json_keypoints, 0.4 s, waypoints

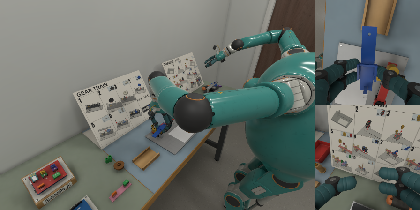R 528 -267 236, 72 27 -63, 36 -93 1, 30, tips 0 -24 129, 12 23 131, -12 23 131. L 419 368 113, -8 -1 -100, 98 15 -8, 24, tips 0 20 145, 12 -21 147, -12 -21 146. Base. Camera 38 826 589, 57 -65 -51, -76 -65 -2
{"right": {"points": [440.6, -299.2, 312.2, 518.5, -243.4, 235.8, 536.6, -289.9, 236.5], "thumb": [0.0, -23.8, 129.2], "index": [11.5, 23.3, 130.8], "middle": [-11.5, 23.0, 130.6]}, "left": {"points": [429.1, 368.5, 232.8, 441.2, 371.1, 111.5, 397.8, 364.4, 115.0], "thumb": [0.0, 20.3, 144.9], "index": [11.5, -20.8, 146.6], "middle": [-11.5, -20.9, 146.2]}, "base": [0.0, 0.0, 0.000]}

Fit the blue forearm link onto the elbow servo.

{"right": {"points": [440.3, -299.2, 312.8, 518.3, -243.3, 236.5, 536.3, -289.9, 237.1], "thumb": [0.0, -24.6, 129.6], "index": [11.5, 23.4, 130.8], "middle": [-11.5, 23.5, 130.4]}, "left": {"points": [424.7, 318.8, 242.7, 429.6, 317.3, 121.9, 402.6, 329.0, 124.2], "thumb": [0.0, -1.3, 136.1], "index": [11.5, -2.6, 140.5], "middle": [-11.5, -5.1, 140.5]}}
